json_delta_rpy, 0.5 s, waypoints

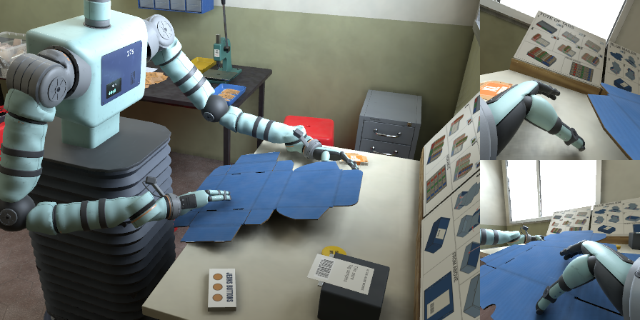R 381 -55 794, 12 84 -53, 91 12 40, 81, tips 11 -13 101, 18 89 104, 3 90 105. L 678 197 802, 42 -84 -34, -91 -39 -16, 81, tips 13 10 103, 18 -89 104, 3 -90 105. Base. Camera 802 -1000 1462, -30 83 -47, 94 35 2

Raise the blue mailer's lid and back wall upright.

{"right": {"position": {"x": 0.1, "y": -0.4, "z": -0.3}, "rotation": {"roll": 0.0, "pitch": -0.1, "yaw": 0.0}, "thumb": {"thumb_x": -0.5, "thumb_y": -1.0, "thumb_z": -1.0}, "index": {"index_x": 0.0, "index_y": -0.1, "index_z": 0.0}, "middle": {"middle_x": -0.1, "middle_y": -0.1, "middle_z": 0.0}}, "left": {"position": {"x": 4.2, "y": -64.9, "z": 0.1}, "rotation": {"roll": -0.1, "pitch": -0.2, "yaw": -4.4}, "thumb": {"thumb_x": 0.0, "thumb_y": 0.8, "thumb_z": 0.2}}}
